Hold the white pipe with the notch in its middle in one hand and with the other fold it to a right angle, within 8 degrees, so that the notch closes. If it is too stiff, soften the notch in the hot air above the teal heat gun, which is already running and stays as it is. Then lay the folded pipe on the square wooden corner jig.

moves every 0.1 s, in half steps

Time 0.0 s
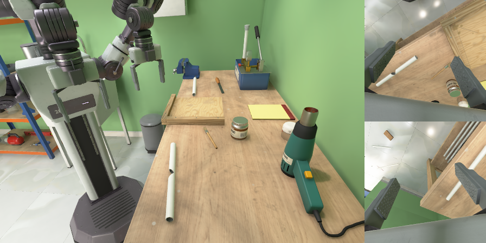C531 R427565372500600500579500562104e366494365 L465567430500600500579500562104e466491493

R496498501 L496498501500500500460
L499504496498512500460
L503512490496534499460
L508520483496558499460
L511528478494578497466
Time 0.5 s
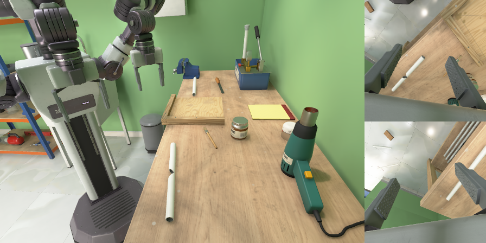C531 R427565372500600500579500562104e366494366 L467571428500600498594500535076e467492492

L515532474491588495500
L514534472491592495500e527522488
L512534472491594493500
L512534472491596491500
R496500501 L514534472490594489500
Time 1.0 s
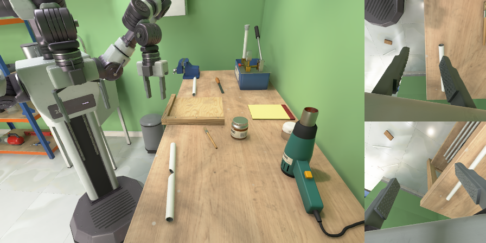C531 R427565372500600500579500562104e366494366 L471580420500599490588495453055e473497490

L514532472490594489500
L514534472490596487500e522524487
L514534472490596485500e522524487
L514534472490594483500e520522485
L514532472491594481500e520520483
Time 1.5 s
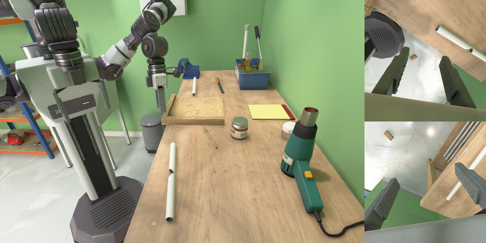C531 R427565372500600500579500562104e366494366 L476590413500598482521482404055e478502487

L512532472491594479500
L512532472491592479500
L514534472491594479500
L514534472491594477500
L514534472490592475500
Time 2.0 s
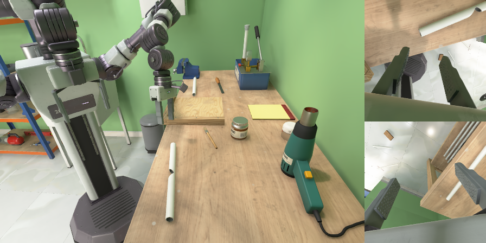C531 R427565372500600500579500562104e366494366 L480599405500597474439480423055e482507482

L514532472490592473500
L515532474490590471500
L515530474490588471500e516526486
L511526478492576475500
L508520483493558479500
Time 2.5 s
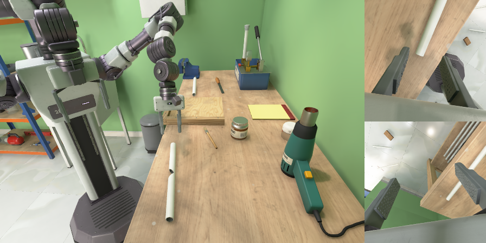C531 R427565372500600500579500562104e366494366 L484607398500595467401496488055e485512479

L505512489494536487500
L499504496
hold
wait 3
L494496501
hold
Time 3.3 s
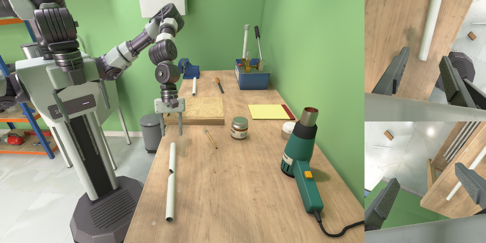C531 R427565372500600500579500562104e366494366 L485609397500594466400499498055e486513478

hold
hold
L498514498500500500483
L497532496
L497550494
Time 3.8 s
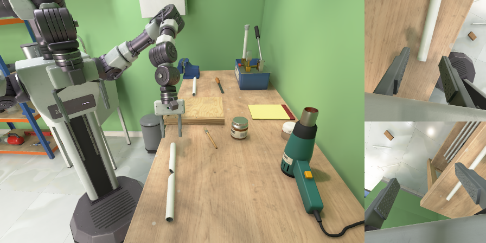C531 R427565372500600500579500562104e366494366 L484612397500594466400499498050e487514477

L499556492
L497552492
L497540492
L497528492
L497520494500500498500
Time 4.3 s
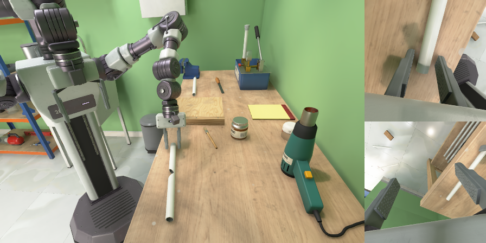C531 R427565372500600500579500562104e366494366 L485624395500594466400499498038e489520470

L497510496
hold
hold
L498500500500500500462
hold
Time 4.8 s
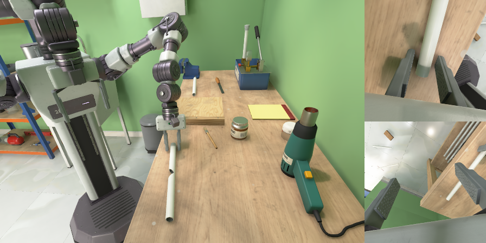C531 R427565372500600500579500562104e366494366 L485626394501594466400500498035e490521469

hold
hold
hold
hold
hold
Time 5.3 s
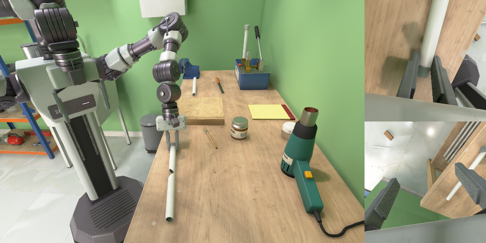C531 R427565372500600500579500562104e366494366 L484626394500594466400500498021e490521469

hold
L498478498495494497500
L501458496489488493500
L505436495483480492500
L512426496481476491500e492480542
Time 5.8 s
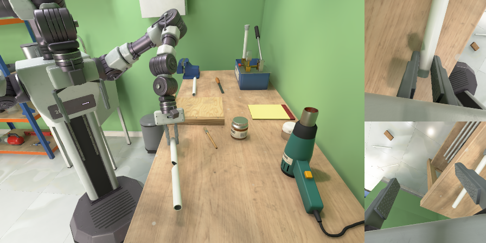C531 R427565372500600500579500562104e366494366 L486616394509591459401504488021e488518474

L521422493478472489500e491480538
L531428492478472487500e490482530
L543434490478472487500e491486523
L553440489478472487500e495494523
L565448489478472487500
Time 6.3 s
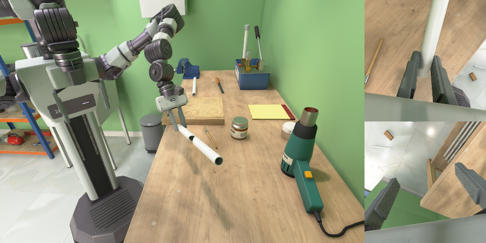C531 R427565372500600500579500562104e366494365 L497599391530579447408509462021e486513483

L573454490478470487500
L580458491478470487500
L583462488478472487500
L585462488478472487500
L583462490478472487500
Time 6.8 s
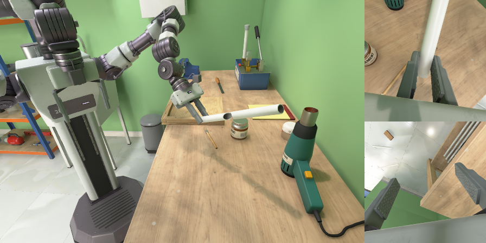C531 R427565372500600500579500562104e366494365 L519589388552564443422508437021e487515485

L584460492478470485500
L584462494478470485500
L580462493478472487500
L576464493478474489500
L562470495483480490500
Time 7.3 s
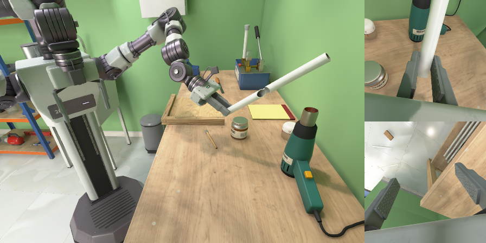C531 R427565372500600500579500562104e366494365 L541580386572546449441501419021e488517480

L542476498489484491500
L520486499493492495500
hold
hold
hold
hold
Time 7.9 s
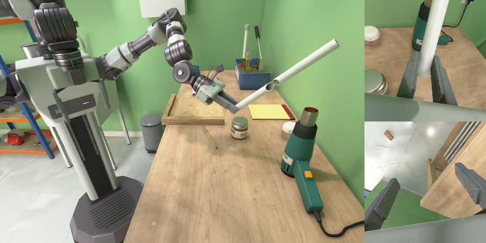C531 R427565372500600500579500562104e366494365 L546578386576542450446500416021e488517478

L514500488
L535502473
L557504460e510524454
L570506452e510530444
L568506454e508528440
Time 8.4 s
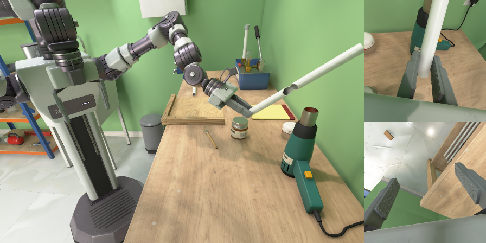C531 R427565372500600500579500562104e366494366 L557580378576543451446500416021e490521470

L557502460e504526445
L542498470
L529498480
L515498490
hold
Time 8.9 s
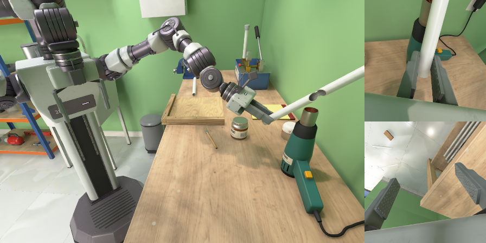C531 R427565372500600500579500562104e366494366 L568581371576542450445500416021e490525461

hold
hold
R503498495500486498460e501496506 L496496501
R509498491501472496460e498488514
R516498486501458494460e495482521
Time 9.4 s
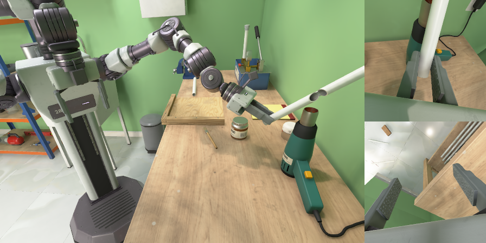C531 R429565371502600501570498572092e365492367 L568581371576542450445500416021e490525461

R518498483501448494460e499486518
R520496483499446492500e504494512
R522496483499446492500
R522496483499444492500
R522496481499444490500
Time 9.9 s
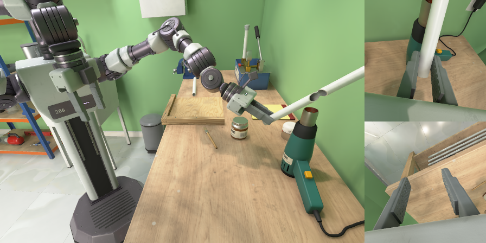C531 R436565366507600503526496596057e365490370 L568581371576542450445500416021e490525461

R522498481497444490500
R522498481497446490500
R522498483495446491500
R522496483495444491500
R520496483495444491500
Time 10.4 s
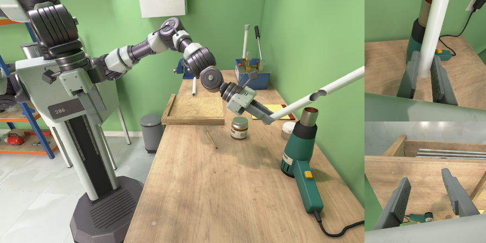C531 R442564361513599505476499597057e367491370 L568581371576542450445500416021e490525461

R520496481493446491500
R520498481492446489500
R522496483492446489500
R522496481492446489500
R522496481490444489500
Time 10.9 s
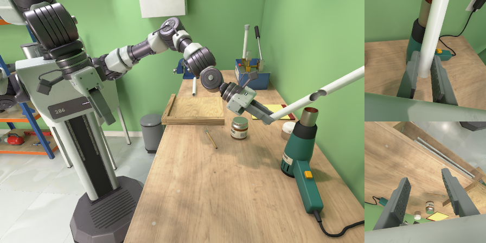C531 R449564356520598506432509573057e368492371 L568581371576542450445500416021e490525461

R522498483490446489500
R522496483490448489500
R520496481488446489500
R520496483488448489500
R516498488491458491500
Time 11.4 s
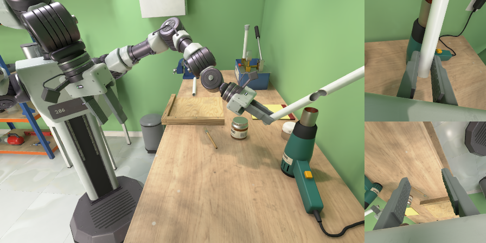C531 R455563351525597508408521533057e371494371 L568581371576542450445500416021e490525461

R511498490493468493500
R503498494495482495500
hold
R496498501
hold
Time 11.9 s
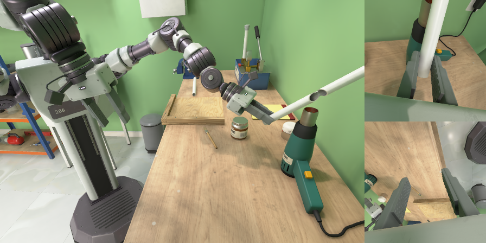C531 R456563350526596508405524521057e371494370 L568581371576542450445500416021e490525461

hold
hold
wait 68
L477496507502508500500
L454496515502516502500
L435494523505522507500
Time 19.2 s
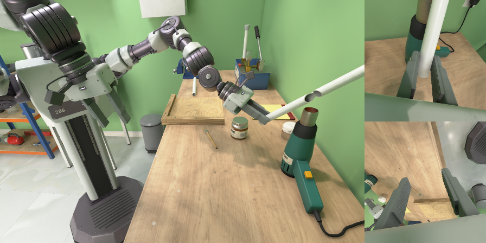C531 R457563350526596508405524522057e372494370 L564581372573543447441500419021e490523465

L423494527510526515500
L417494530517528518500
L417494530519530518500
L417494530521530519500
L417494530521528517500e489482536
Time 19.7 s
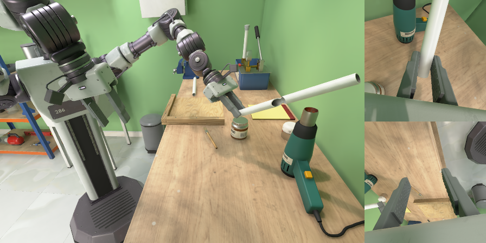C531 R456563350526596508405524522057e372494370 L544580379551560438423500436021e488517481

L418492532523528517500e488482528
L416492534522528515500
L416492536524528515500
L416494536524530513500
L418492536526530511500
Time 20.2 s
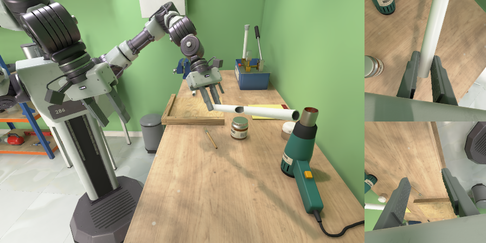C531 R456563350526596508405524522057e372494370 L523579388527578443409500458021e484511488

L418492538526528511500
R496498501 L418490538525528509500
L419490540527530508500
L419490542527530506500
L415492542525530505500
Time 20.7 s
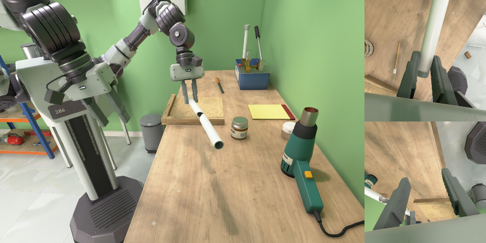C531 R456563350526596508405524522057e372494370 L503577398507591458401500483021e477502488

L407492543516534502500e483482510
L401494544510536501500e490492528
L403496544504536501500
L409498541502534502500
L425498531500528500500
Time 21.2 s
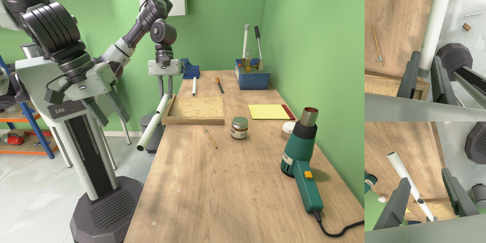C531 R456563350526596508405524522057e372494370 L479577409496594466401500514021e473499496

L446498520500520500500
L471498510
L488498504
hold
hold
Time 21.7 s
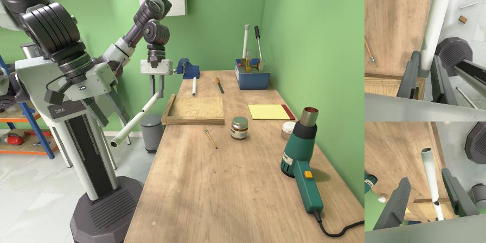C531 R456563350526596508405524522057e372494370 L473577412493594467402500522021e472499499

R499518504500504500486
R501540508500506500500e511524478
R505560507500506500500
R509566507500506500500
R509558507
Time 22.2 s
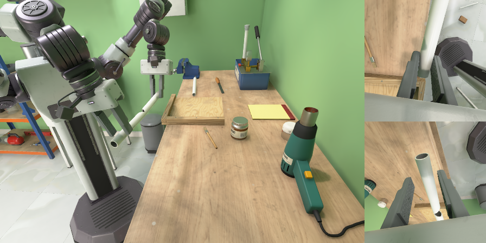C531 R458574351526596507406524526043e374499366 L473577412493594467402500522021e472499499

R505540507
R501518504
hold
hold
R498498500500500500460
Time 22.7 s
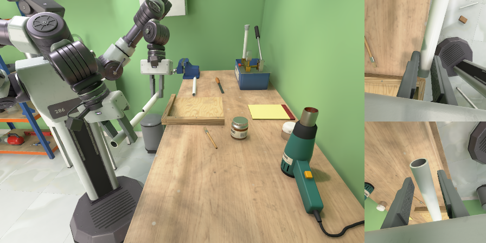C531 R459580352527596507407524526043e375502364 L473577412493594467402500522021e472499499

R498498500500500500460
R496498501500500500460
hold
R496498501
hold
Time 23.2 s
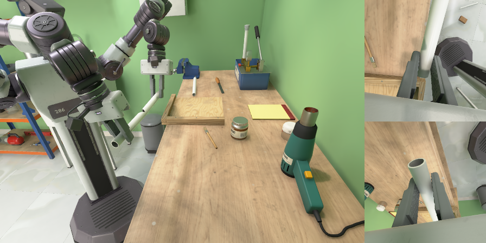C531 R459580352526596507407524526022e375502364 L473577412493594467402500522021e472499499

L496498501500502500500
hold
hold
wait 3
R494496501
hold
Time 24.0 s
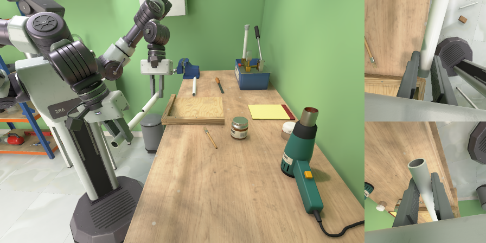C531 R459579352526596507406524526021e375501364 L473577412492594467403500523021e472499499

hold
hold
R488498504502508498500
R479498507502518498500
R469496512500528500500
R466498517500534500500
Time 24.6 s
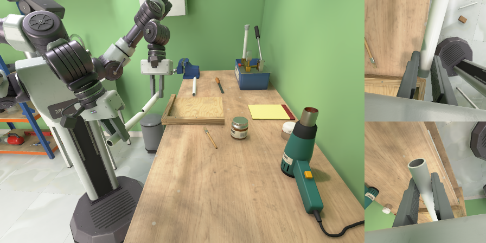C531 R456579353527596504410524537021e371500363 L473577412492594467403500523021e473500499

R465498521500538500500
R465498521502538500500e480486501
R467498525502538500500
R467498527502538500500
R470498528500536500500
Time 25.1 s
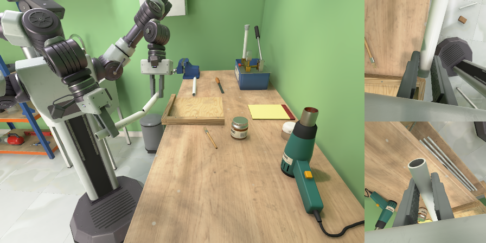C531 R448579359527596494429524566021e365495363 L473577412492594467403500523021e473500499

R472498530500536500500
R474498532502538500500
R476498534502538500500
R481498535502536500500
R483498537500536500500
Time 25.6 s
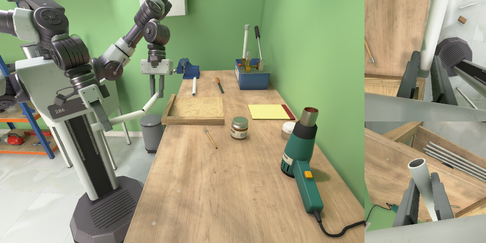C531 R442579367524596485456524586021e365493366 L473577412492594467403500522021e473500499

R485498538500538500500e521490531
R487498538502538500500e521492533 L496498501
R489498540502536500500
R491498540502536500500
R495498539500538500500
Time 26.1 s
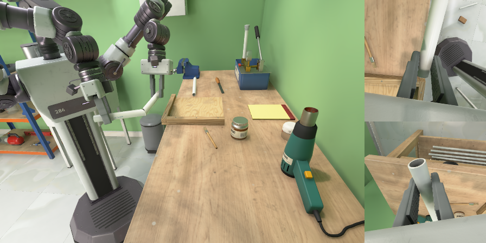C531 R439579377517596478488524596021e370491374 L473576412492594467402500522021e472500499

R498498541500538500500
R499500538502536500500
R501498536502534500500
R502498530500528500500
R503498522500520500500
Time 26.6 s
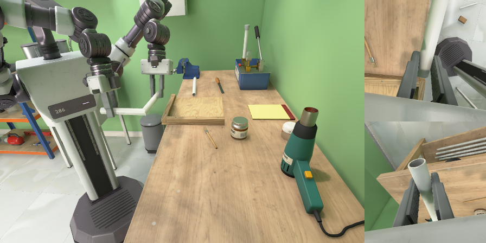C531 R440579386509596474520524595021e378492383 L473576412492594467402500522021e472500499

R502498512500510500500
hold
hold
R500498502502502500519
hold
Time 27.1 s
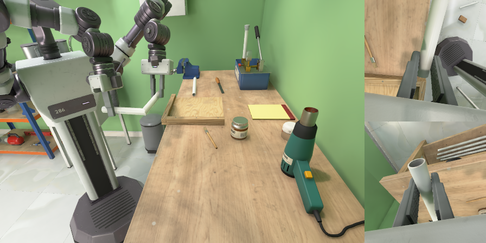C531 R440579388508596474523524594023e379492384 L473577412492594467403500523021e472500499

hold
hold
hold
hold
R496496501500500498515
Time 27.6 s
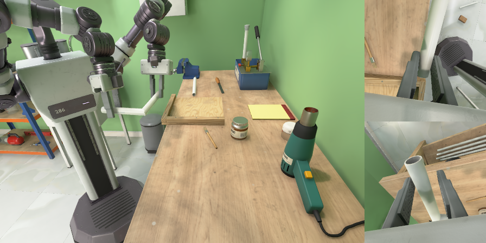C531 R440579388507596474524523594041e379492384 L473577412492594467403500523021e472499499

R495480505
R493462511
R492444517e485474534
R491434519
R492440517
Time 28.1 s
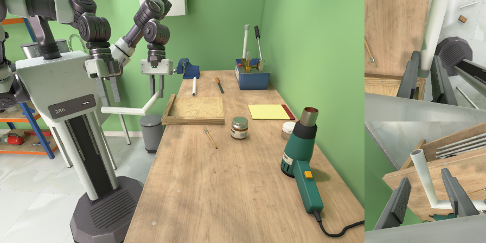C531 R439567391508596474524523594056e375487390 L473577412492594467403500523021e472499499

R494456513
R495478505
R496492501
hold
hold
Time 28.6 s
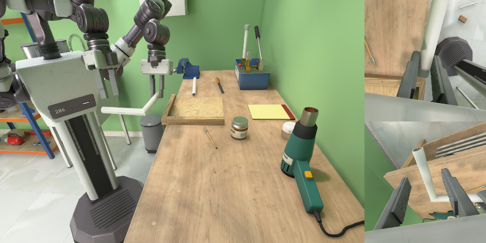C531 R439563392508596474524523594056e373485393 L473577412492594467403500523021e472499499

L505500509498506500500
L515502520496516501500
L526506531494524503500
L533508536494530503500
L536512541494534503500
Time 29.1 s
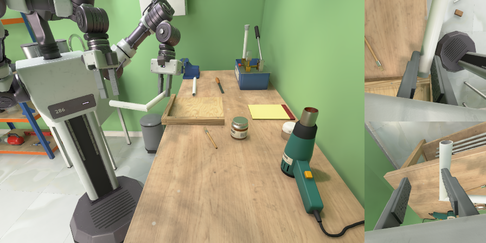C531 R439563392508596474524523594056e374485393 L479578418484593466409499541021e475505505

L538514543494536501500
L538518543496538501500
L538518543496538501500
L539522547498536502500
L541524547498536502500
